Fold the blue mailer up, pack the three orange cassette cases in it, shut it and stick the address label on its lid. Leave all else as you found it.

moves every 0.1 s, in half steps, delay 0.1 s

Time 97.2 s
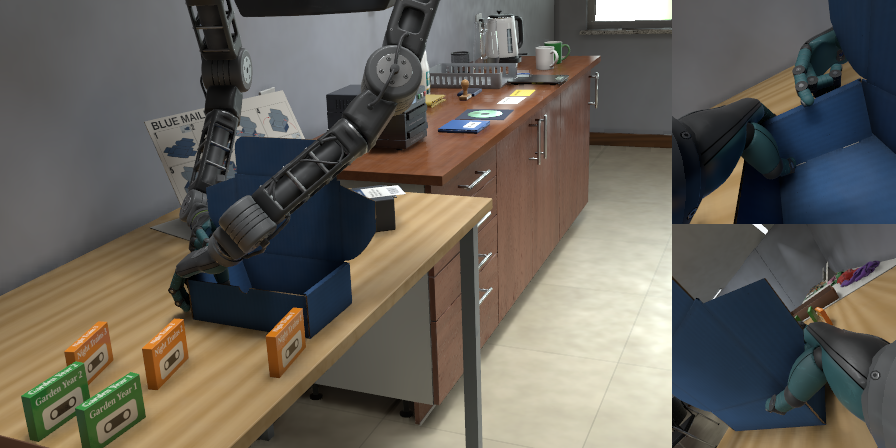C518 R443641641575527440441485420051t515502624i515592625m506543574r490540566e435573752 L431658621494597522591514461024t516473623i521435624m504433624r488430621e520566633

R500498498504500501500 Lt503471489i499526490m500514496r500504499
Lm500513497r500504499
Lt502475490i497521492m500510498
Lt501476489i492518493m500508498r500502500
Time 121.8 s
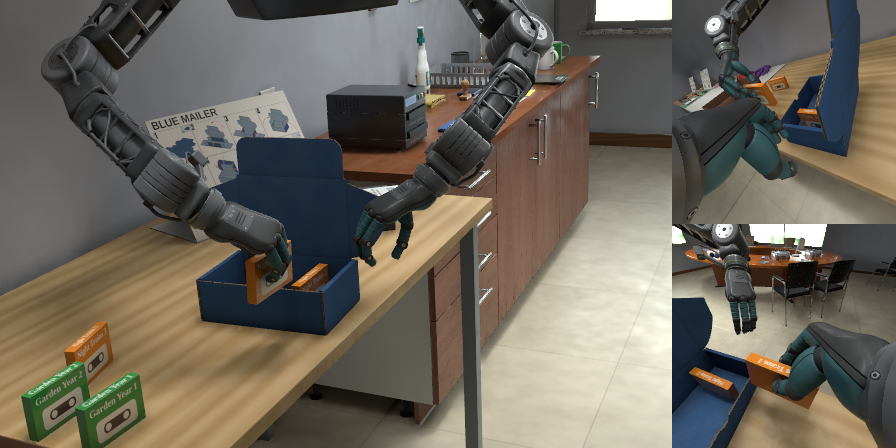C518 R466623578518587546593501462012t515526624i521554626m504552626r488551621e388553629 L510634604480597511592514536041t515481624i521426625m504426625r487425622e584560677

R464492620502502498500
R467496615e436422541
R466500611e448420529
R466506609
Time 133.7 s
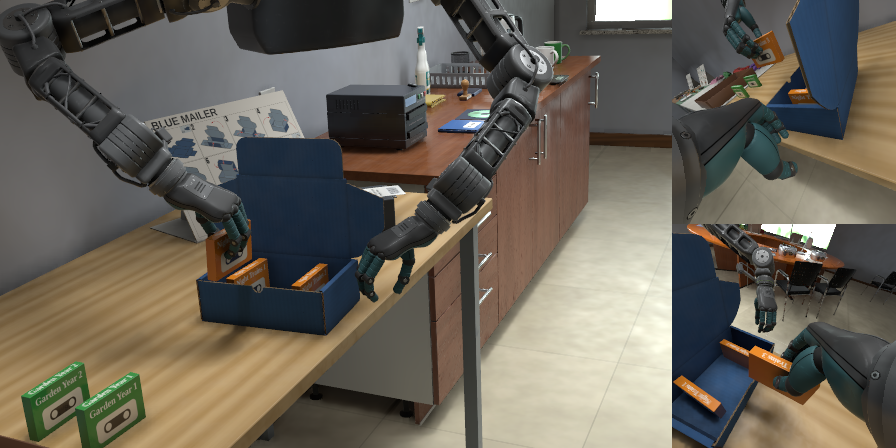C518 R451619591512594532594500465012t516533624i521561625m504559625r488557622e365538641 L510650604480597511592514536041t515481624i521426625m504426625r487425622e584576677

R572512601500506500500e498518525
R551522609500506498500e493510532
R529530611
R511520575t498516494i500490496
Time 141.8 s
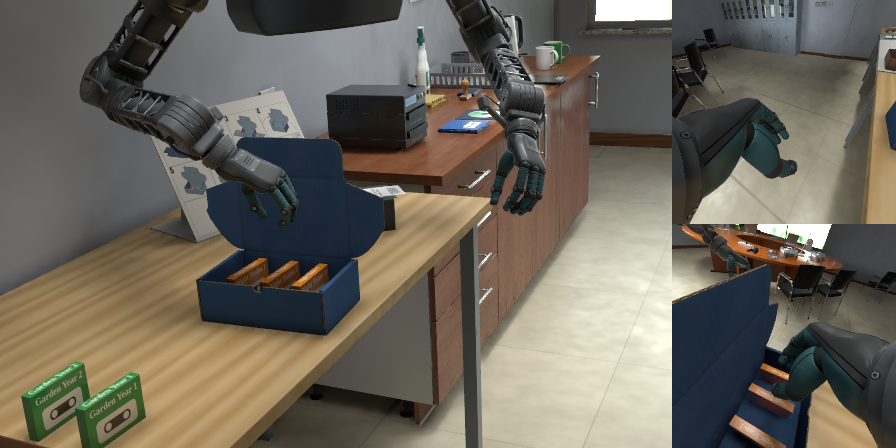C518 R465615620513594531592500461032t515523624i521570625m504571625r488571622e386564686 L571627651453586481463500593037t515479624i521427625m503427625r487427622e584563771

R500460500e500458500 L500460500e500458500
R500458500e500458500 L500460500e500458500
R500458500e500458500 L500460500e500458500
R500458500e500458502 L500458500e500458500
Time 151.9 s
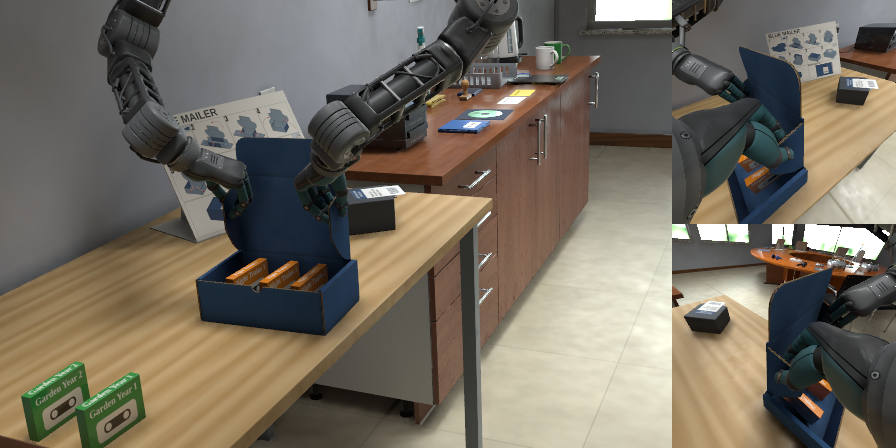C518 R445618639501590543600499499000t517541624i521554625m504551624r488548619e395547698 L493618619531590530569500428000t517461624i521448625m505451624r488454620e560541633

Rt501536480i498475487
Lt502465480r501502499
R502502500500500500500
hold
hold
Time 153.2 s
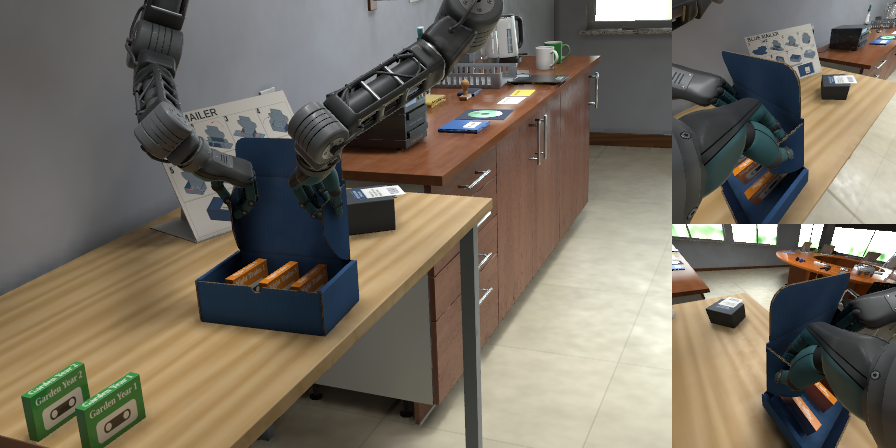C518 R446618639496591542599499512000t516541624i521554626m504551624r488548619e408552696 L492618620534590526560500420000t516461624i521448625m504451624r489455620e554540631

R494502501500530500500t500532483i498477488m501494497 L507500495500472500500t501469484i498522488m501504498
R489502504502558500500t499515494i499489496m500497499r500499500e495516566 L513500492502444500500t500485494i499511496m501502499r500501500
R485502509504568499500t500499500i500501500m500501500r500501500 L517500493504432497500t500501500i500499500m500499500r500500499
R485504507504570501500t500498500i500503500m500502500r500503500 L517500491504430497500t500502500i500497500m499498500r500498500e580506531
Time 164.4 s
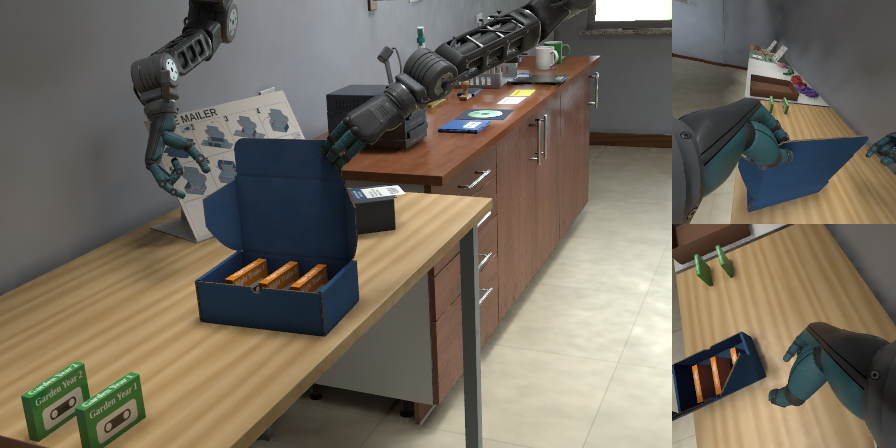C518 R424610658568570479428559463034t515513624i515580625m506543574r490540566e429545766 L491594628431567528540503592000t515462625i521447625m504447625r487448622e607538684

Lt505461478i499520489m501513494r501507497
Lm501513493
hold
L500500498504500499500m499513493
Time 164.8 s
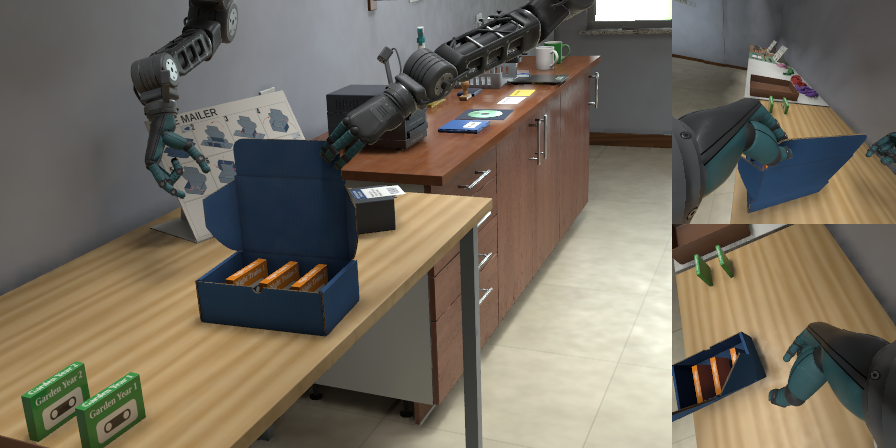C518 R424610658568570479428559463034t515513624i515580625m506543574r490540566e429545766 L491594628431567528540503592000t515459624i519447625m507448625r487449622e607538684

L499500492523500492500
L496500487546500482500
L493500483555500476500
L493502481556500474500
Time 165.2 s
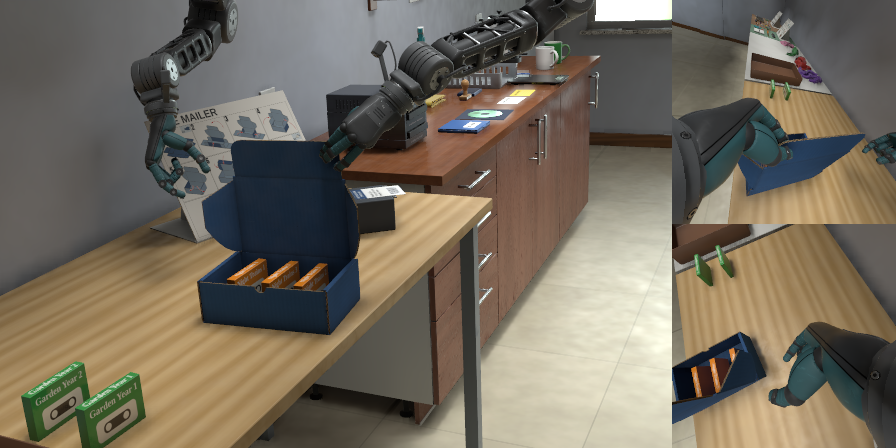C518 R424610658568570479428559463034t515513624i515580625m506543574r490540566e429545766 L491594626437565542539479590000t515460624i520448624m508448625r487448622e604540681

L490504479557500476500m497514493r502507497
L490508475557500476500
L490510475558500474500t506461478i500518491r502509496
L490512475558502474500m502512493
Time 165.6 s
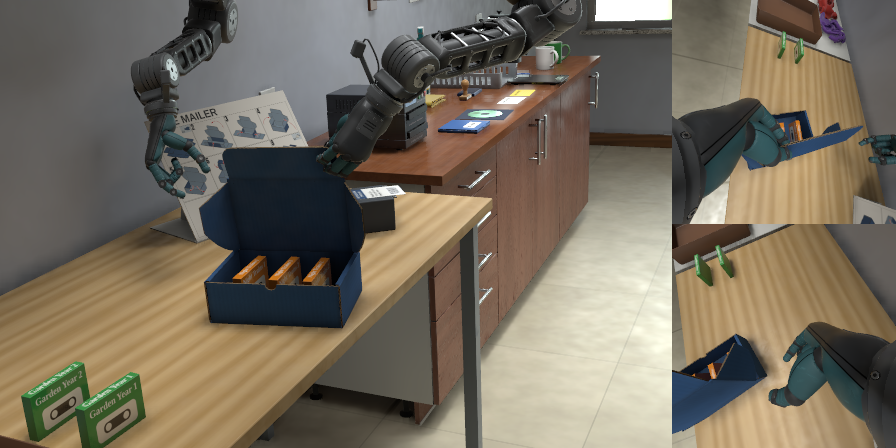C518 R424610658568570479428559463034t515513624i515580625m506543574r490540566e429545766 L489596622447552567531438572000t514460624i519449624m502447626r488448622e595545667

L489518473557502476500
L490522475556502474500
L490528477556502474500
L490532479556502474500
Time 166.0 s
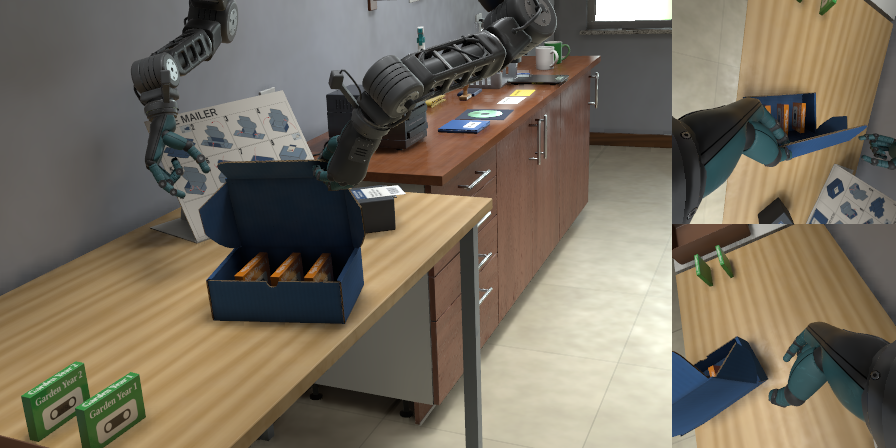C518 R424610658568570479428559463034t515513624i515580625m506543574r490540566e429545766 L487599618455528585517410539000t514460624i519449624m501447626r487447623e579548652

L493538483554502474500
L494542487551502477500
L497542496541502481500i500516492m504513493
L501542506532502484500
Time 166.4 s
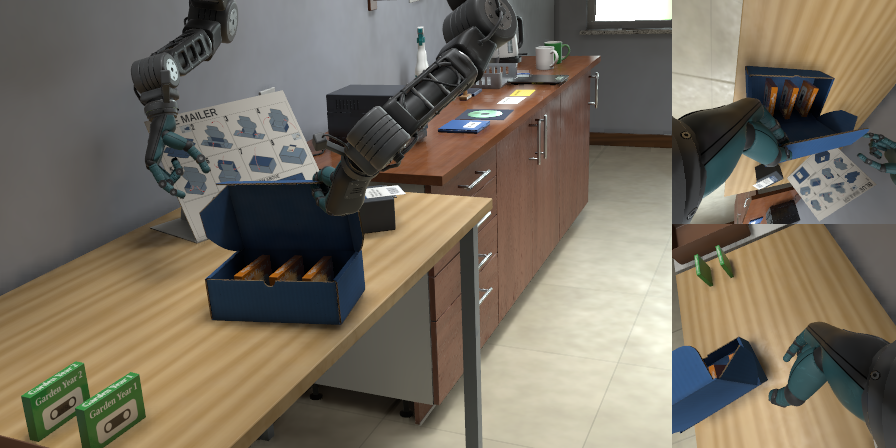C518 R424610658568570479428559463034t515513624i515580625m506543574r490540566e429545766 L486606614458500591502400501000t514460624i519449624m501447625r487447623e560546640

L504544510528500485500
L504538510522500486500
L503522508511502492500
L501510506503502495500
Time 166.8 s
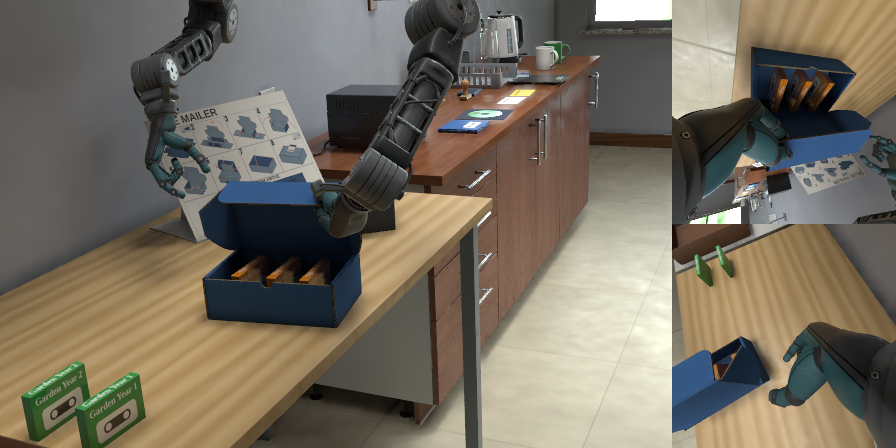C518 R424610658568570479428559462034t515513624i515580625m506543574r490540566e429545766 L486612616457487589494402482000t515460624i521448624m502449625r488450622e543541633

hold
L501504504
hold
hold
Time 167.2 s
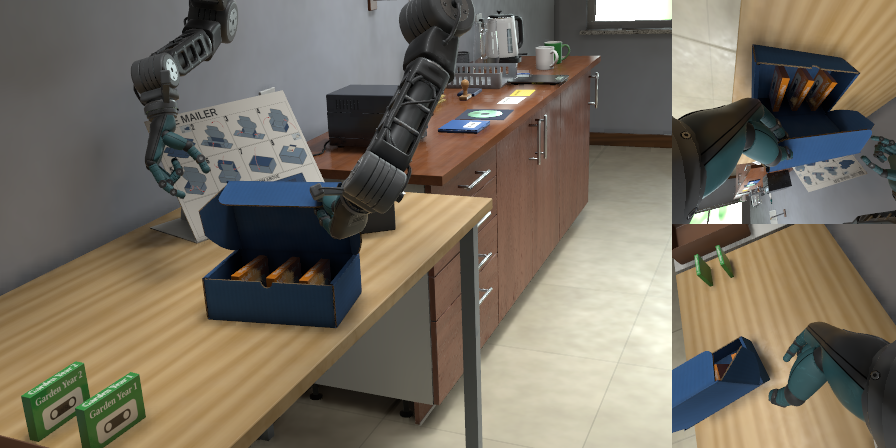C518 R424610658568570479428559462034t515513624i515580625m506543574r490540566e429545766 L486613616457486589493402482000t515460624i521448625m502449625r488450622e540540632

hold
L500496500487500504500t503473488i499512495m502508496r500504498
L500486500475500510500t500493498i500503499m501502499r500501500
L505482503471500511500t500502500i500499500m500499500r500498500
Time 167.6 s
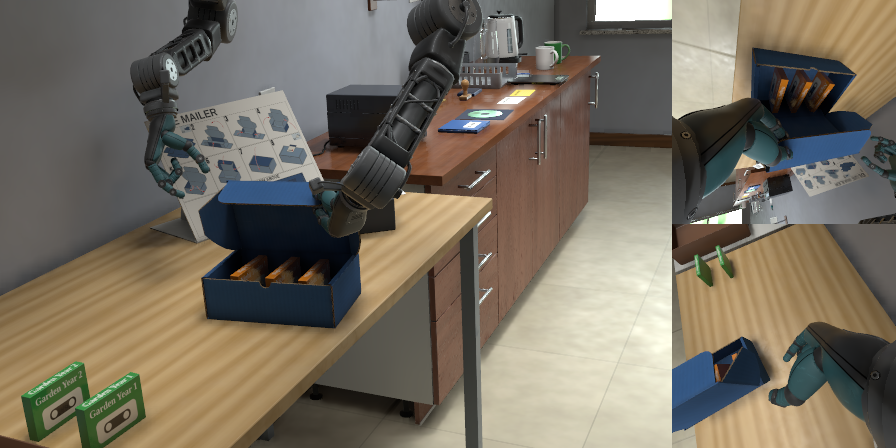C518 R423610658568570479428559462034t515513624i515580625m506543574r490540566e429545766 L486612616458491590495401488000t515460624i522447625m502449625r487450622e544542634

L504480501471500511500t500503500i500497500m499496500r500496500
L504474501462500515500t500506499i500493500m499491500r500491500
L505466505451500521500t500517498i500481500m500483500r499480500
L508462511445498524500t500518498m500487500r499482501
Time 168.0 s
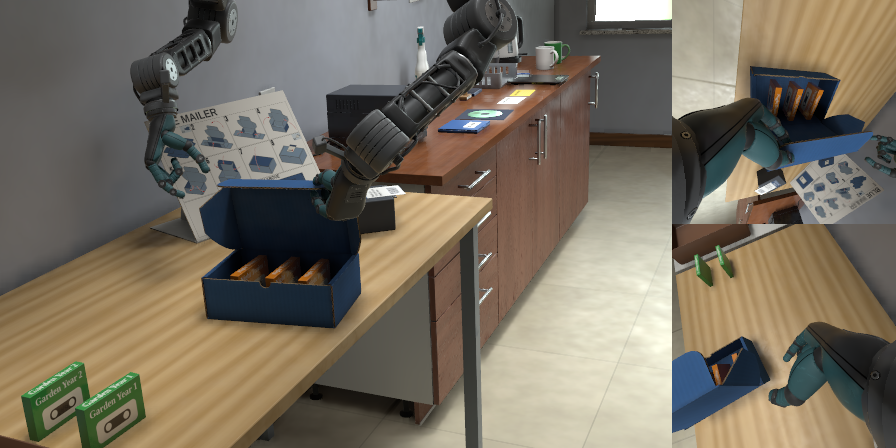C518 R423610658568570479428559462034t515513624i515580625m506543574r490540566e429545766 L486607616458510590505401513010t515467625i522443625m501443625r487443622e560547641

L510462510447498523500t500516498i500488500m502490499r500489500
L517464491462500517500t500510499m502494500r501495499
L524466463481500509500t500499501r501498499
L533468442497500505500t500495502
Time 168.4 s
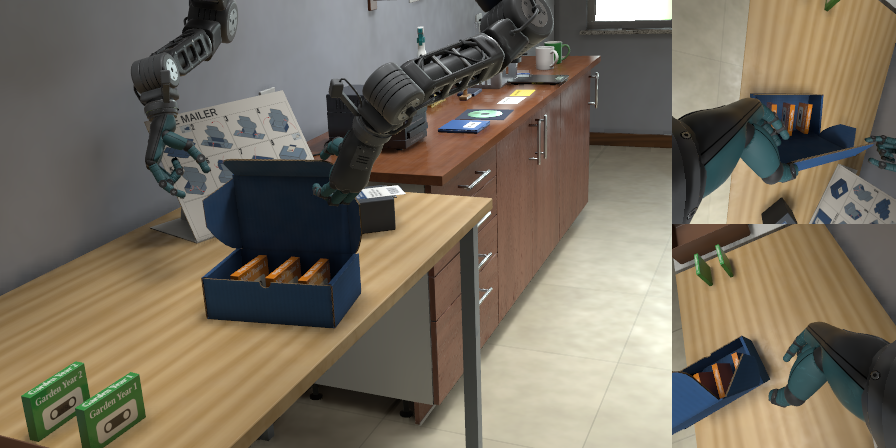C518 R424610659568570479428559463034t515513624i515580625m506543574r490540566e429545766 L489600616455533583518412545042t515486623i522428625m503429625r487428622e578548651

L536472437504500499500t500493501
L525484457506500499500
L507494483
Lt500499500
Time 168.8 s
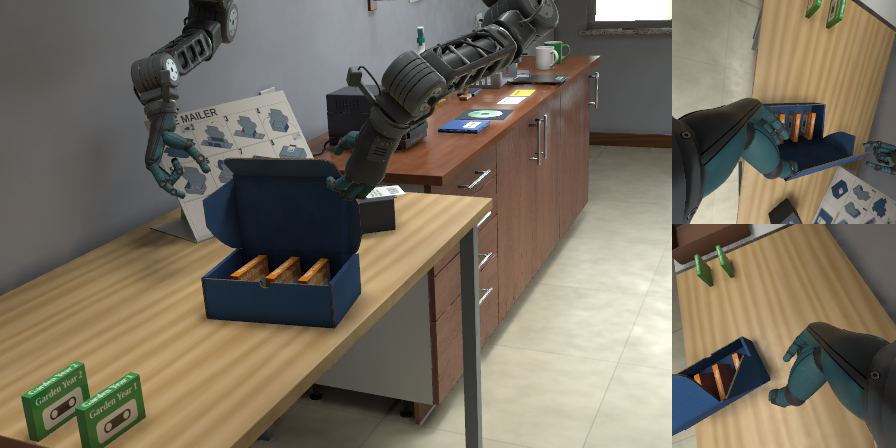C518 R424610658568570479428559462034t515513624i515580625m506543574r490540566e429545766 L495595605455531584519412543037t515479624i522428625m504428625r488427622e578545645

hold
hold
Lt500503501i499496502m500503498r500501500
Lt500512502i498485503m501516488r500509497
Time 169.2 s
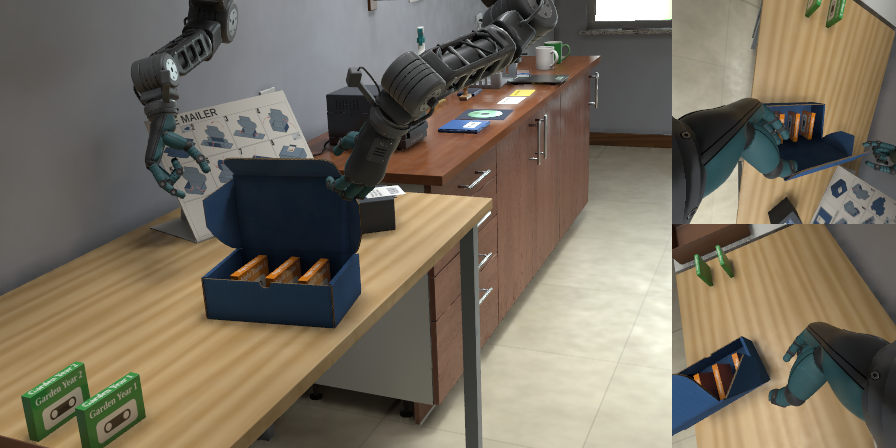C518 R424610658568570479428559463034t515513624i515580625m506543574r490540566e429545766 L495595605455531584519412543037t515479624i521427625m504428625r488427622e578545645

Lt500524501i496477501m501524472r501527479
Lt500528498i495474497m502524457r502532458
Lt500522497i496481496m501513463r503522454
Lm501504481r501506467
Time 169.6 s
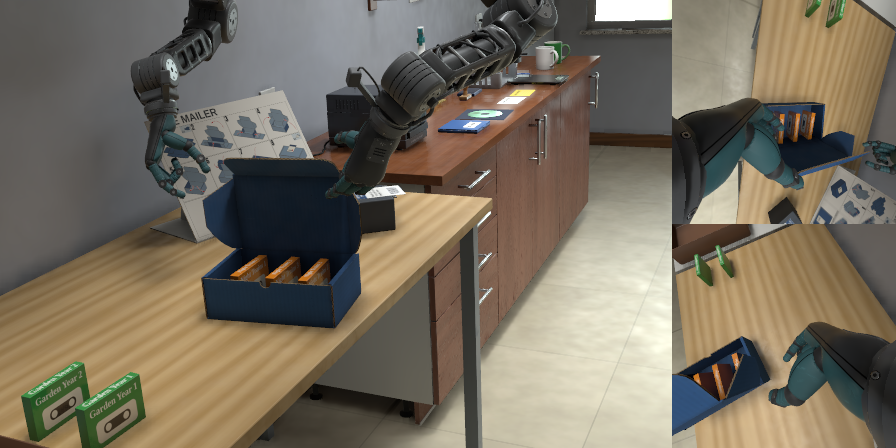C518 R424610658568570479428559463034t515513624i515580625m506543574r490540566e429545766 L495595605455531584519412543061t515504625i517401626m505455589r490458591e578545645

Li499496499m501501494r500500488
Lm500500497r500500494
Lm500500497r500500497
L506500501500498498500t500496501i500504501
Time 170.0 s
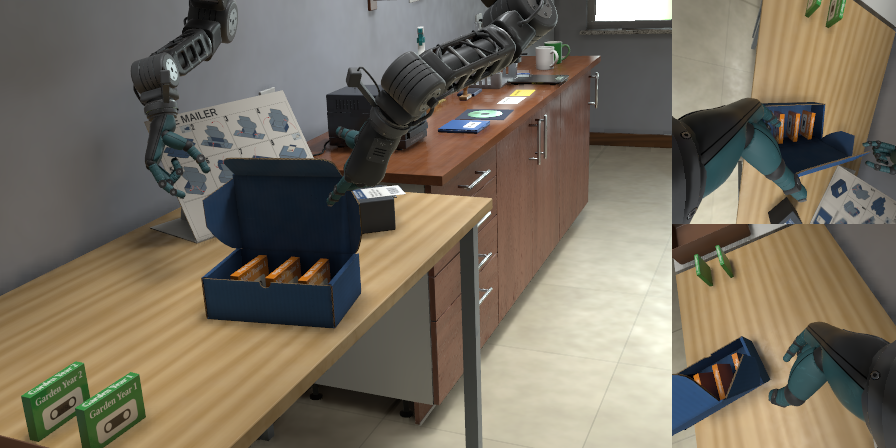C518 R424610658568570479428559463034t515513624i515580625m506543574r490540566e429545766 L495595605455531584519412543072t515512623i516394624m506457576r490460568e578545645

L539502501494492491500t500489501i500511501
L576508503489486482500t500487501i500511501
L589518521481472471500t500487500i500514500
L578528543469462463500t500489500i500514500
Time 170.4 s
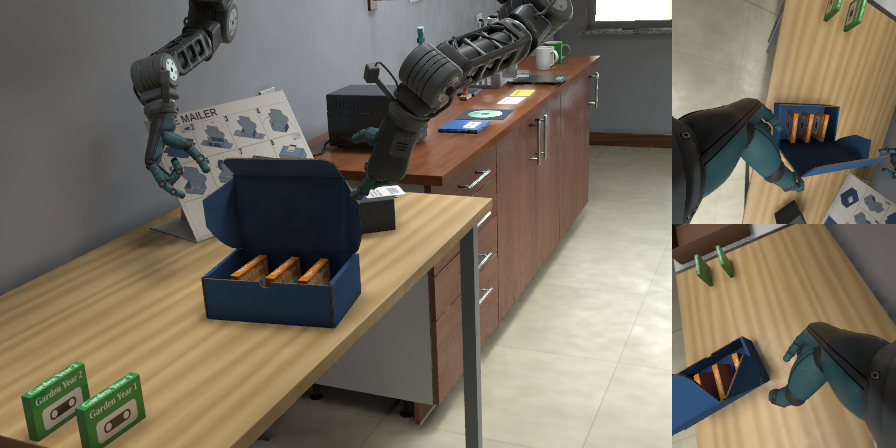C518 R424610658568570479428559462034t515513624i515580625m506543574r490540566e429545766 L505597605452541578506413549054t515500624i516406625m506457575r490460566e586543648

L564538564461458464500t500488500i500512500
R500500500 L555544574459460475500t500488500i500510500m500500499r500500499
L544548578459468497500t500497500i500503500
L535546573460476517500t500491499i500510499
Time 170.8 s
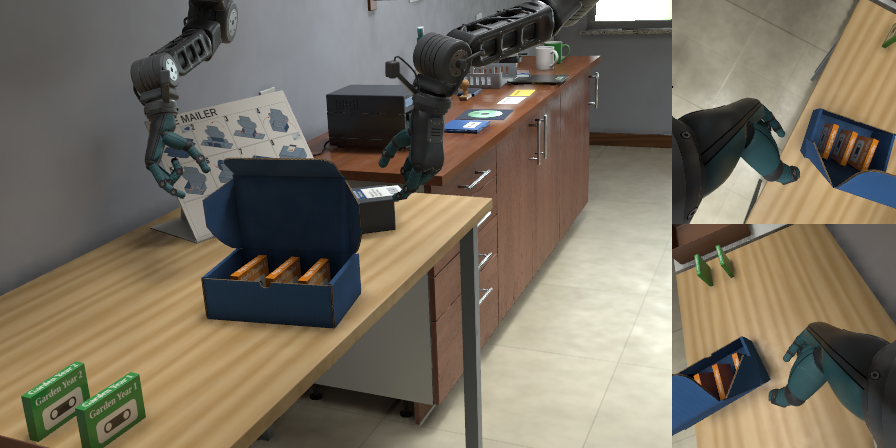C518 R424610658568570479428559462034t515513624i515580625m506543574r490540566e429545766 L519606618445570546472433568033t515487624i516420625m506457574r490460566e606536666

L523530549474486517500t500501500i500499500
Lm500500501r500500501
hold
hold
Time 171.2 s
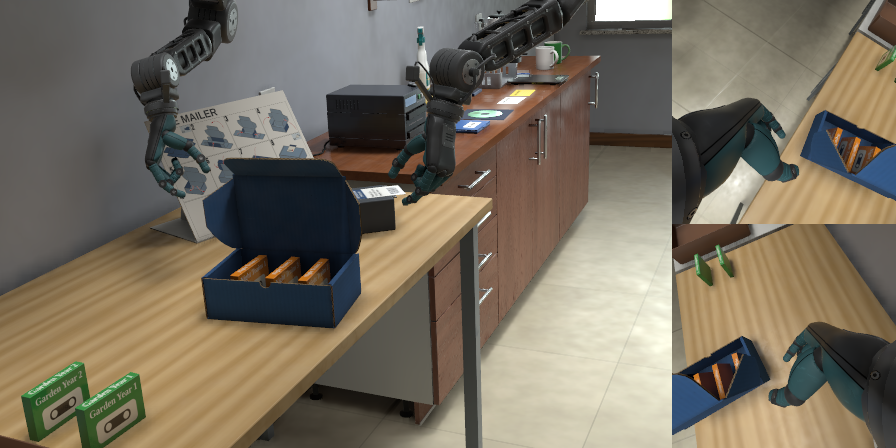C518 R423610658568570479428559462034t515513624i515580625m506543574r490540566e429545766 L522611626436570530471442576032t515486624i516421625m506457574r490460566e614530682

hold
hold
R524510486500490500500 L468506505e482522499
R548518472500482500500 L439510508
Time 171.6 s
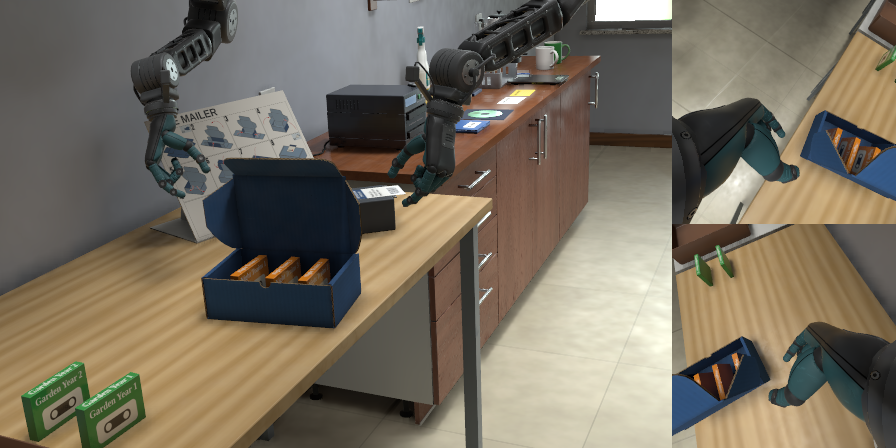C518 R424611658568570480429559462034t515513624i515580625m506543574r490540566e429545766 L522612626436571530471441576034t515487624i516420625m506457575r490460566e614531682

R553514465e481516471 L430508506
R551506469500496500500e484512476 L440506506
R545504478e501510482 L449502509
R542500483e500508486 L457500509
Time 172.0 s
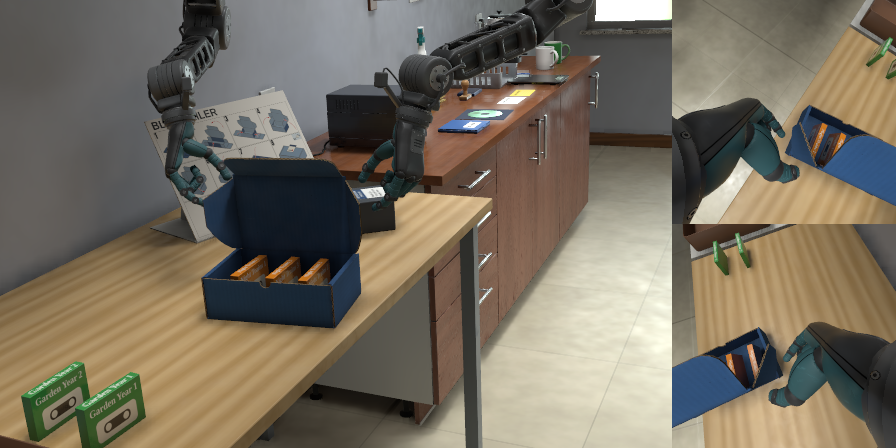C518 R435613651570570485432559457034t515513624i515580625m506544574r490540566e426549760 L507613628436570530471441576034t515487624i516420625m506457575r490460566e604540683

R540500485e490506488 L461500511
R538500485e498508486 L459500511
R538500483e509508484 L459500511
R535502482502500498500e501510480 L463502506502500502500
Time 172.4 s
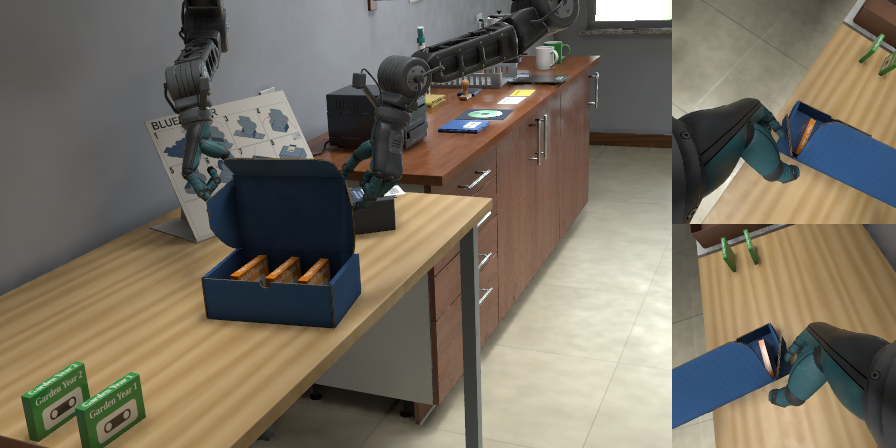C518 R444613648570570485432559457034t515513624i514581625m506544574r490540566e426550757 L499613630436571530471441576034t515487624i515419625m506457575r490460566e598545684

R515514471509502492500e476516457 L471512485511498502500i500501500
R495524458516504487500i501498500e473524436 L477524463520496501500
R484532452520504484500i501499501 L481530450524496500500i500501501
R484538456522506484500 L486536456526496500500i500501501
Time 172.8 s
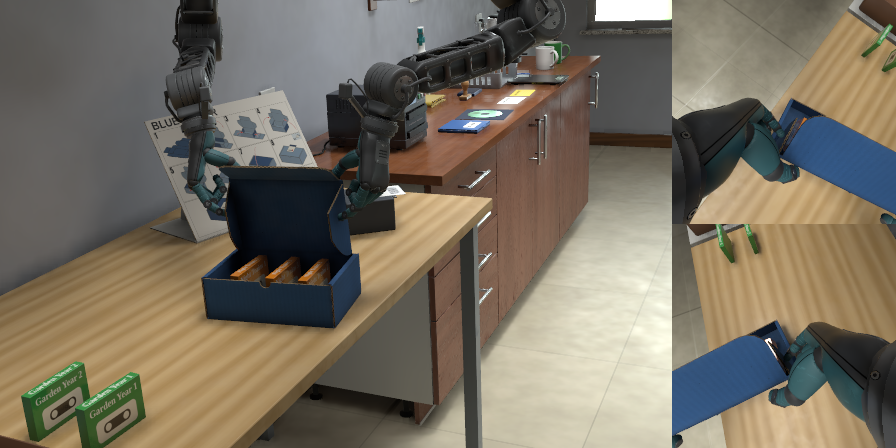C518 R446617641574567489435566463034t515513624i514581625m506543574r490540566e423554749 L493617625435567536470434569034t515487624i515419625m506457575r490460566e591549680

R487542460524506484500i501499501e487518423 L489542459528494499500t500499500
R487542460524508484500e470512422 L489544459528492499500i500502500
R483546462524508486500e472506422 L489546461528490497500t501493499i501506499m500500499r500500499
R482548469526508485500t500501500e479502422 L494546465530490497500t501491499i501507499m500500497r500500497
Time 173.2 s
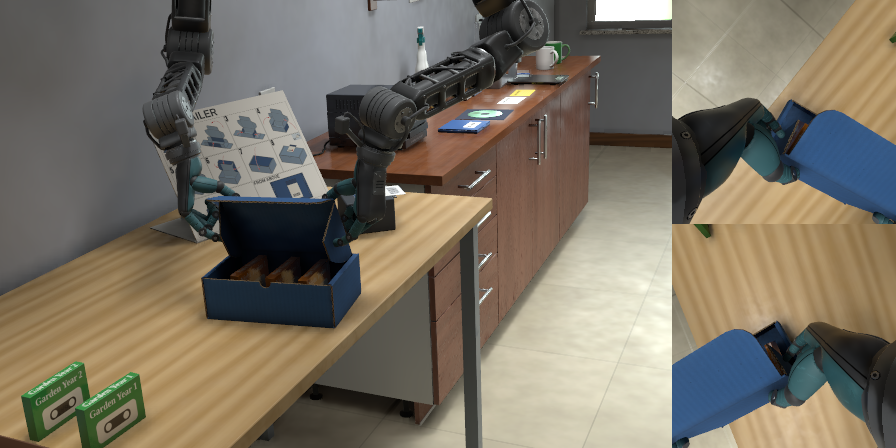C518 R443625632581558496442579479035t515512624i515580626m506543574r490540566e419558732 L490625617433559545466421552035t515488624i515420626m506457575r490460566e580553669

R472544476524510488500e480500432 L506542464528490497500i501507499
R461540484523510490500e474496444 L520538462524490496500t500493500m500500497r500500497
R462542490523510490500t500502500i500500499e480492441 L525542467523490494500t500495500i500503500m500500497r500500497
R468544489523510490500 L518544473523492494500m500500497
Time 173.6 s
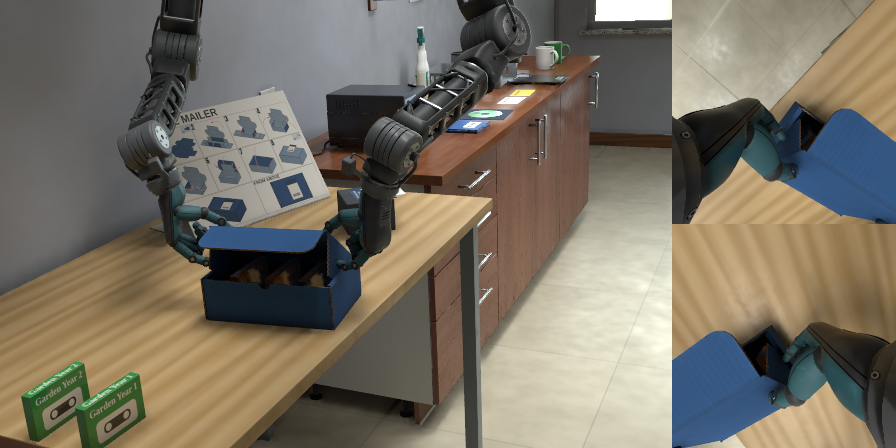C518 R437634628586550500450586498033t515512624i516577626m506544574r490540566e414558717 L492634610431551551461414532027t515484624i516427625m506456571r490460563e570554660

R479530494513506496500i499508500 L509530484515494495500t500503500i499492500m500500504r500500504
R494510501t500503500i499513501 L507508495504498497500t501504500i499487501m500500502
R498478514494498503500i500503500 L512480512494502501500i499483502m500500502r500500504
R497456527489492506500t501503500e500506561 L517454517486506502500t501502500i500492501m500500502
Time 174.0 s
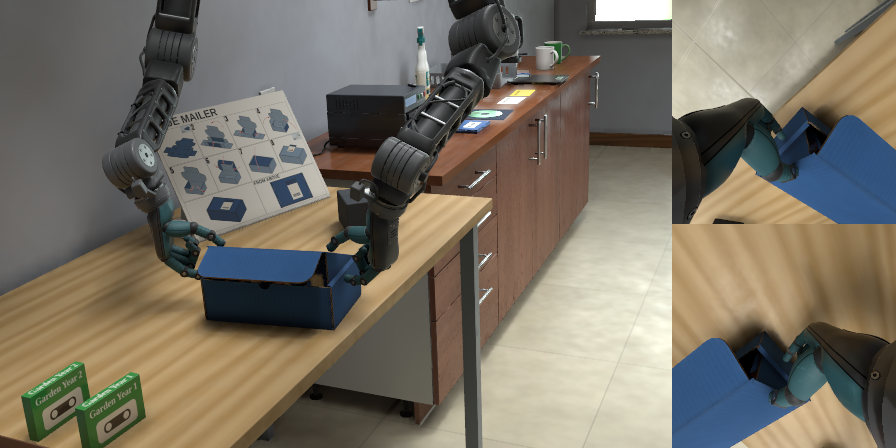C518 R434638627588547501453588506035t514512624i515581625m506544574r490540566e413557709 L494638607430547554458412523032t515486624i515422625m506457572r490460566e564553654

R498452535479478518500t501503500i500499500 L511440516477514498500i500499500
R502458536471462529500 L497438509470524493500t500499500i500502500
R504462538464452537500t501500500 L486436500464530490500
R507466539462446539500t500499500 L484436499461532488500
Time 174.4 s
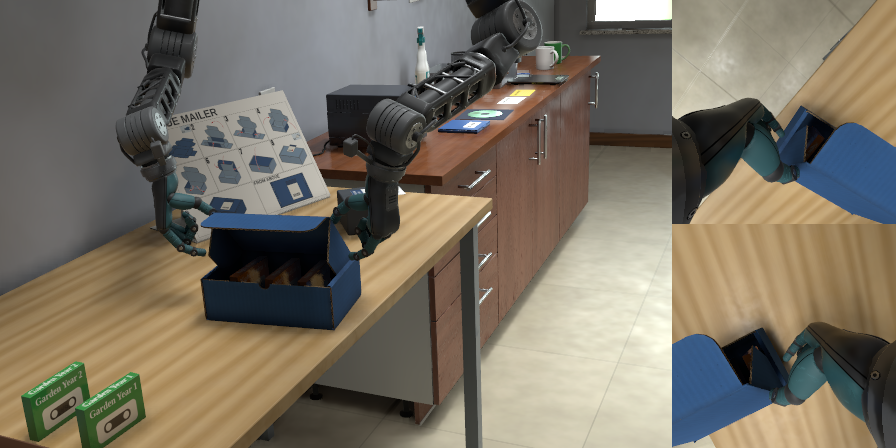C518 R433629634578562508440578481032t515515624i515581625m506544574r490540566e411557723 L496626609439559552460420544035t515487624i515419625m506457574r490460566e575552660

R509468543462444539500t500498500 L484438501461532488500i500501500
R507468543460444541500 L484438499461532488500
R508470545460446541500 L484438499461532488500
R510472545462446539500 L484438501461532488500
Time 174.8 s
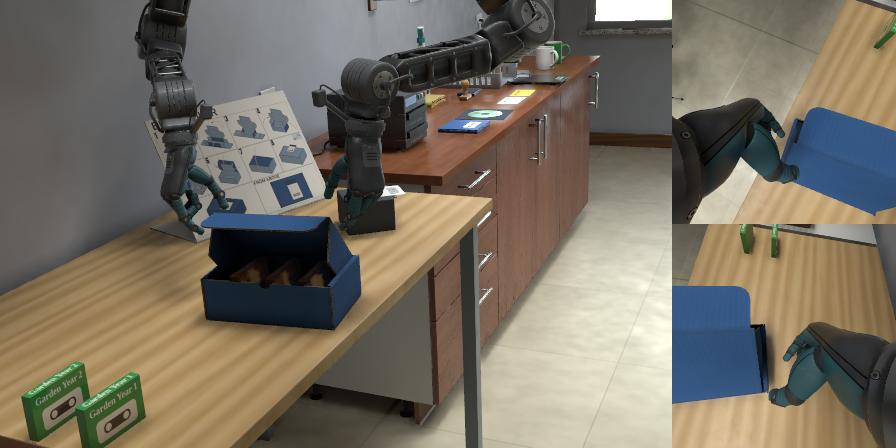C518 R433623644549586513438545436034t515514624i515581625m506544574r490540566e404552739 L493613609457579544468441574034t515487624i515420626m506457574r490460566e580550659

R510472545462444539500 L484438501461532488500
R509474543464448539500 L484442501463530488500
R507484529478468524500 L490466502477518494500
L498490500
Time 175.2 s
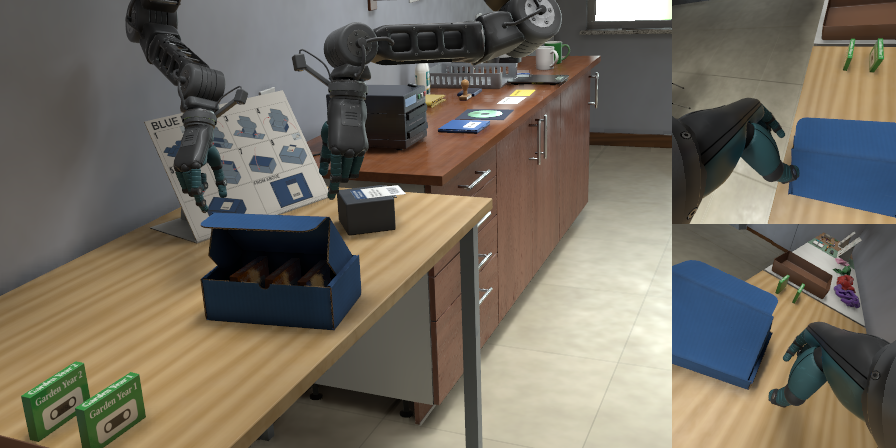C518 R434618653519598502461509408034t515513624i515581625m506544574r490540566e396543753 L490600608472592528483466593034t515487624i515420626m506457574r490460566e583548656

L500500498500502500500
hold
hold
hold
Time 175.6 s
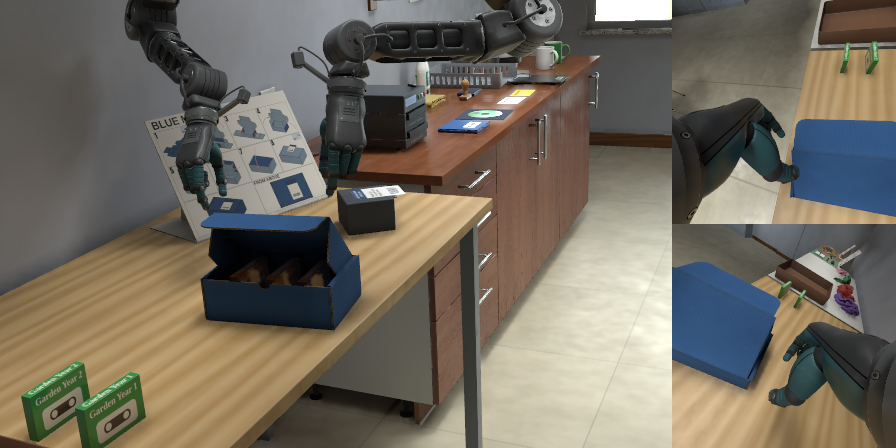C518 R434618653517598501462507408034t515513624i515581625m506544574r490540566e396542755 L490600608473592528485467593034t515487624i515420626m506457574r490460566e583548656

Lt500503501i501496501m500500504r500500501
Lt500510501i502488501m499497521r500501513
Lt500519500i504481500m498475542r499487541
Lt500521498i505482498m498451544r498456553
Lt500516498i502489498m499442529r498439541
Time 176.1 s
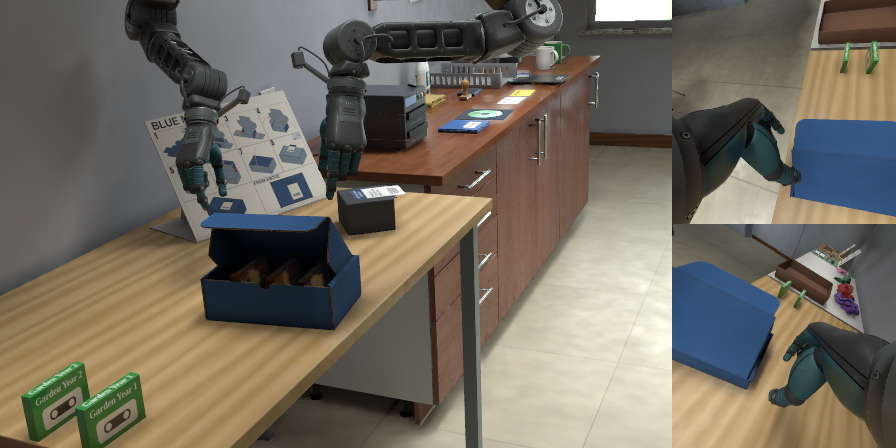C518 R434618653518598501462508408034t515513624i515581625m506544574r490540566e396542755 L490600608473592528485467593050t515496625i517408627m505454597r490461582e583548656

Li502493498m500465511r499450516
Lm500481500r499471501
Lm500492499r500487498
R502502502496496503500t500505500i500495500 L496500501498502498500t500495501i501507501m500504499r500504499
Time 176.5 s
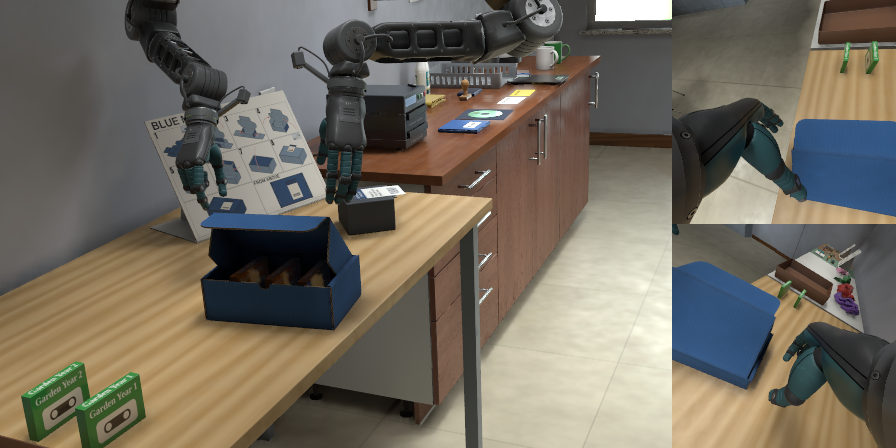C518 R434618653518598501462508408034t515513624i515581625m506544574r490540566e396542755 L490600608473592528485467593096t515512623i520395624m504400626r488400623e583548656

R514516512481476519500 L473504507485516494500t500484501i501516501m500512500r500510499e486502488
R528530524468456536500t500505500 L446508515472528491500i500515501r500511500e469506485
R535534528464450539500t500504500i500496500 L440508518470532489500t500488500i500506500m500511500r500510500
R535530525466452536500t500504500i500496500 L444508516472530489500i500504500m500505500r500505500
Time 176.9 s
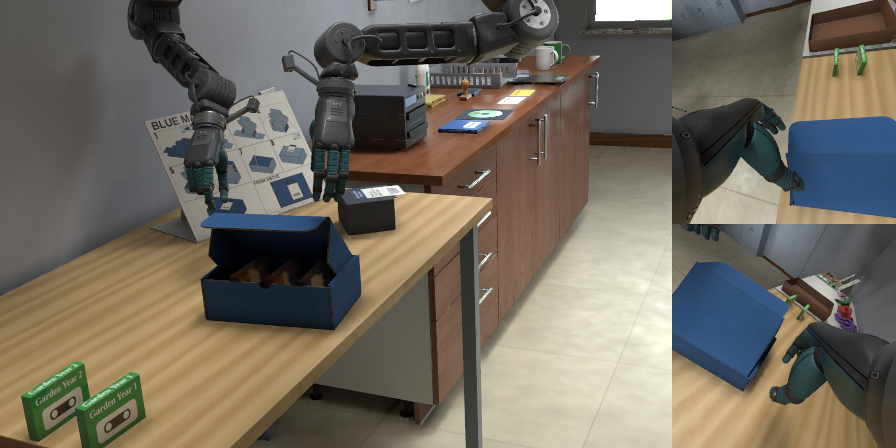C518 R436621655504599490478492403027t515518624i515576625m506544574r490540566e398541758 L485601609479596520494478597076t515499625i521409625m504406625r488405622e580548654

R530528521467456534500i500496500 L449508513472528489500t500497500m500501500r500505500
R526528522471460529500t500504500i500496500e534500523 L453506512474526492500t500490500i500507500m500501500r500502500
R524528522474464529500t500504500i500496500e493502495 L457508511479524494500t500499500i500501500
R525528518474464529500i500496500e462506466 L457508509478522492500t500501500m500502500
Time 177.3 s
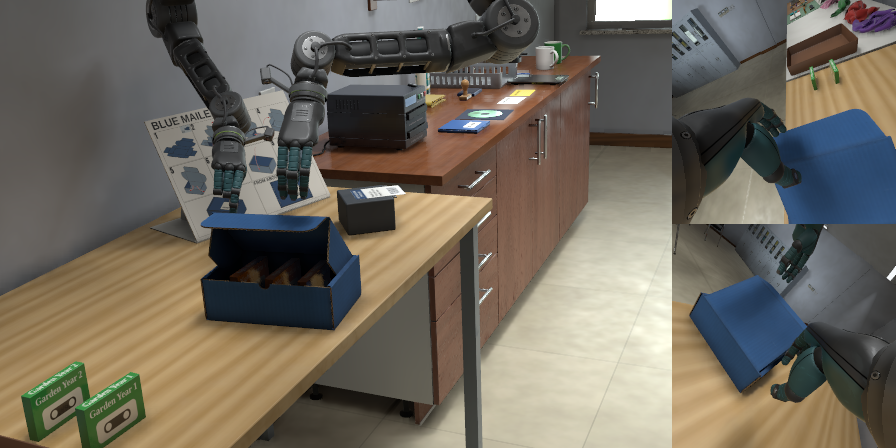C518 R442627659487593466516468407021t515522624i515572625m506543574r490540566e406541765 L474603612490599504515498599065t515492624i521413625m504411625r488412622e572550652

R535534512473462529500t500504500i500496500e465516449 L453512512476524492500
R548546506474464527500t500504500i500496500e493528444 L458518513479522494500
R569556486484480515500t500504500i500496500 L473524509489512496500
R580560470t500504500i500496500 L485528505t500501500
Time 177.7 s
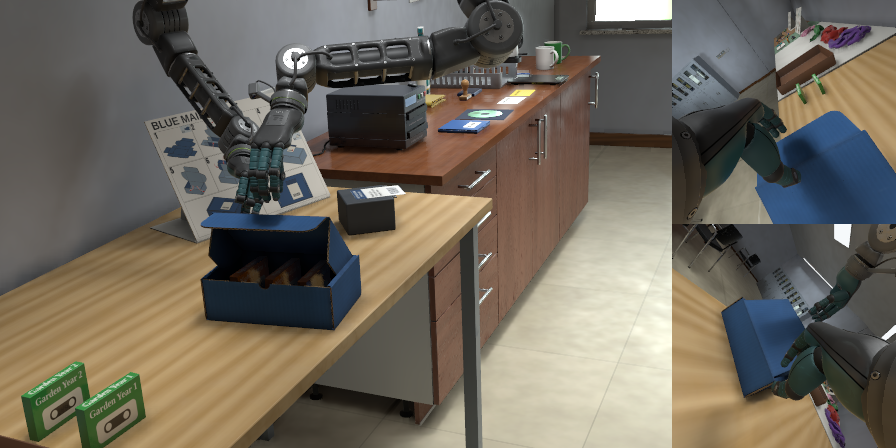C518 R450635661480581445547458422014t516526624i515567625m506543574r490540566e401544756 L464606614495599488532513594065t515493624i521413625m504413625r488412622e566552651

R585562463t500504500i500496500 L490530504
R572556469t499504500i500496500 L490526504
R540530483502498500500t499504500i500496500 L494514503
R511508496t499504500i500496500 L498504500
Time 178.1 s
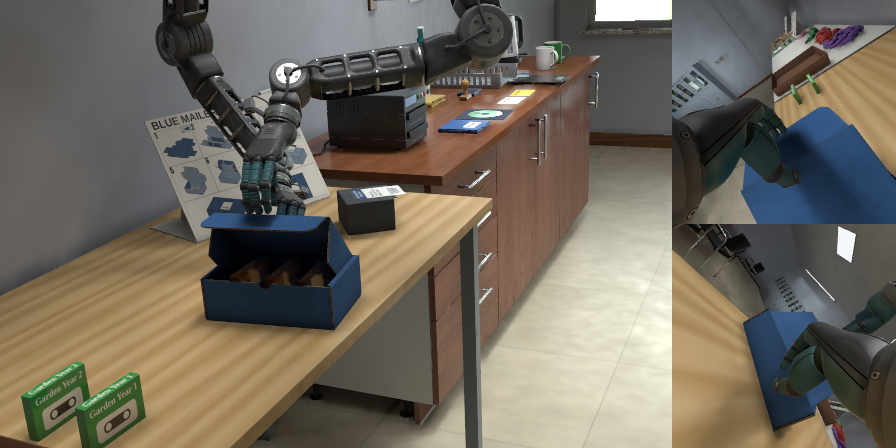C518 R468649654480579442550457425007t515531624i516562625m506543574r490540566e417555742 L461612615496599487533513593066t515493624i521413625m504413625r488412622e562553653

Rt500504500i500496500
Rt500504500i500496500
Rt500505500i500496500
Rt500505500i501495500
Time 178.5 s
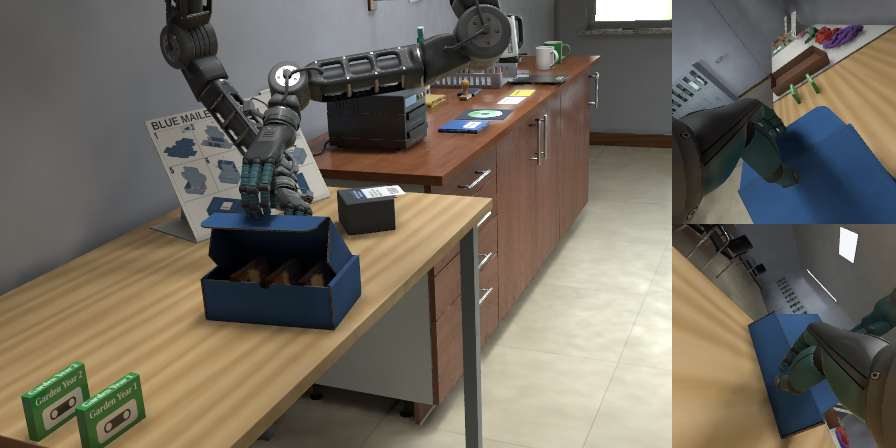C518 R468649654480579442550458425000t515536624i516558625m506543574r490540566e417555742 L461612615495599487533513593066t515493624i521413625m504413625r488412622e562553653

Rt500505500i501495500
Rt500505500i501495500
Rt501507498i501493498
Rt502520492i503480491m500500497r500500497
